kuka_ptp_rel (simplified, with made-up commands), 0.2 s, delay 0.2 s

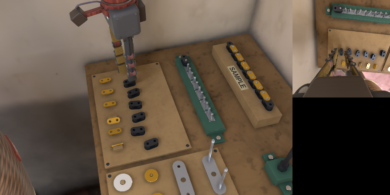R joints -1 21 34 106 0 18 19, 497 10 819, 1 0 -100, -30 -95 0, 23. Torso joints 246. Base. Camera 249 -407 1281, 37 53 -76, 78 -62 -6

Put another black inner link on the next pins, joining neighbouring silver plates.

PTP_REL {A1 0.01, A2 0.24, A3 0.21, A4 -0.10, A5 0.01, A6 -0.37, A7 -0.01}
